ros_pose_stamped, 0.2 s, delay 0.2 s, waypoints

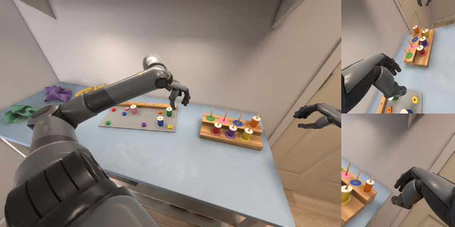R 758 -81 180, 23 44 -87, 71 53 46, 23, tips 17 27 123, 25 66 125, 6 66 125, -14 67 121. L 524 359 178, 0 0 -100, -96 29 0, 44, tips 17 -16 123, 26 -77 125, 6 -77 125, -13 -40 66. Base. Head 41 40. Camera 114 56 548, 58 50 -64, 66 -75 0
right_pose: {position: {x: 0.7579, y: -0.0813, z: 0.1799}, orientation: {x: 0.412, y: 0.873, z: 0.259, w: 0.011}}
right_gripper: {position: 0.0225}
right_thumb: {thumb_x: 0.0169, thumb_y: 0.0270, thumb_z: 0.1233}
right_index: {index_x: 0.0253, index_y: 0.0662, index_z: 0.1246}
right_middle: {middle_x: 0.0056, middle_y: 0.0658, middle_z: 0.1247}
right_ring: {ring_x: -0.0144, ring_y: 0.0670, ring_z: 0.1212}
left_pose: {position: {x: 0.5239, y: 0.3594, z: 0.1779}, orientation: {x: 0.597, y: -0.802, z: 0.002, w: 0.001}}
left_gripper: {position: 0.0443}
left_thumb: {thumb_x: 0.0169, thumb_y: -0.0164, thumb_z: 0.1235}
left_index: {index_x: 0.0263, index_y: -0.0772, index_z: 0.1247}
left_middle: {middle_x: 0.0056, middle_y: -0.0771, middle_z: 0.1251}
left_ring: {ring_x: -0.0131, ring_y: -0.0402, ring_z: 0.0664}
base: {forward: 0.0000, left: 0.0000, turn_left: 0.000}
head: {pan: 0.715, tilt: 0.697}

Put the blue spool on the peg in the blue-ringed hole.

right_pose: {position: {x: 0.7587, y: -0.0806, z: 0.1790}, orientation: {x: 0.412, y: 0.873, z: 0.259, w: 0.011}}
right_gripper: {position: 0.0220}
right_thumb: {thumb_x: 0.0171, thumb_y: 0.0278, thumb_z: 0.1234}
right_index: {index_x: 0.0253, index_y: 0.0659, index_z: 0.1247}
right_middle: {middle_x: 0.0056, middle_y: 0.0660, middle_z: 0.1247}
right_ring: {ring_x: -0.0149, ring_y: 0.0668, ring_z: 0.1212}
left_pose: {position: {x: 0.4940, y: 0.4394, z: 0.1279}, orientation: {x: 0.594, y: -0.805, z: 0.006, w: -0.010}}
left_gripper: {position: 0.0444}
left_thumb: {thumb_x: 0.0170, thumb_y: -0.0155, thumb_z: 0.1235}
left_index: {index_x: 0.0266, index_y: -0.0767, index_z: 0.1247}
left_ring: {ring_x: -0.0133, ring_y: -0.0407, ring_z: 0.0660}
base: {forward: 0.0000, left: 0.0000, turn_left: 0.001}
head: {pan: 0.714, tilt: 0.697}
